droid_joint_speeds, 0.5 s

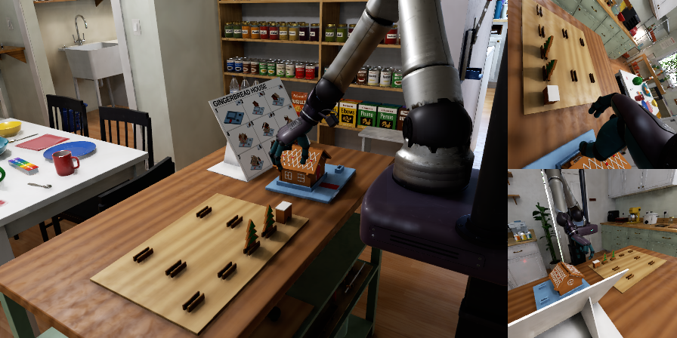R joints 56 39 25 111 45 25 -126, 470 -178 139, 9 -16 -98, 72 70 -5, 55, tips 15 12 124, 24 81 125, 7 82 125, -10 40 66, -22 39 60. Torso joints 826. Base. Camera -75 803 629, 52 -75 -41, -83 -55 -4

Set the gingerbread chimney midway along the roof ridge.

[0.56, 0.70, 1.08, 0.46, -0.15, -1.66, 0.27, 0.43, 0.000, 0.000, 0.000, 0.000, 0.000, 0.000, 0.000, 0.000, 0.000, 0.000, 0.000, 0.000, 0.000, 0.000, 0.000, 0.001, 0.000, 0.000, 0.000]
